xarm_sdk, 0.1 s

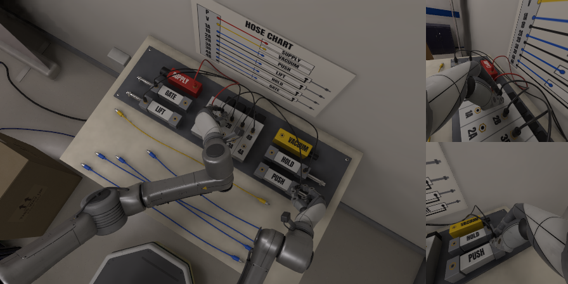R 742 -281 88, 43 50 -75, 76 -65 0, 1, tips 16 37 135, 17 61 136, 7 49 67, -11 46 61. L 832 45 93, 65 -11 -75, -18 -98 -1, 1, tips 17 -39 134, 17 -63 135, 7 -48 68, -11 -47 60. Base. Camera 529 -104 1087, 20 12 -97, 51 -86 0
right.set_servo_cartesian([741.9, -281.2, 87.6, 179.8, -41.5, 49.8])
right.set_gripper_position(12)
right.move_thumb(16.3, 37.4, 135.2)
right.move_index(17.2, 61.2, 135.9)
right.move_middle(7.2, 48.8, 67.4)
right.move_ring(-10.8, 46.2, 60.6)
left.set_servo_cartesian([831.7, 45.3, 92.8, -179.5, -41.3, -10.6])
left.set_gripper_position(5)
left.move_thumb(16.6, -39.1, 134.2)
left.move_index(17.0, -63.3, 135.4)
left.move_middle(7.4, -48.4, 67.9)
left.move_ring(-10.7, -46.6, 59.9)
base.move(0.0, 0.0, 0.0)

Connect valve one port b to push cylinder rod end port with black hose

right.set_servo_cartesian([741.6, -281.9, 82.2, 179.8, -41.5, 49.9])
right.set_gripper_position(0)
right.move_thumb(17.3, 57.4, 128.2)
right.move_index(20.1, 42.4, 128.9)
right.move_middle(6.5, 48.8, 68.3)
right.move_ring(-10.9, 46.1, 60.7)
left.set_servo_cartesian([830.5, 44.8, 87.8, -179.5, -41.9, -10.6])
left.set_gripper_position(0)
left.move_thumb(20.6, -55.8, 128.3)
left.move_index(20.0, -47.3, 129.4)
left.move_middle(7.3, -48.5, 68.1)
left.move_ring(-10.7, -46.6, 60.1)
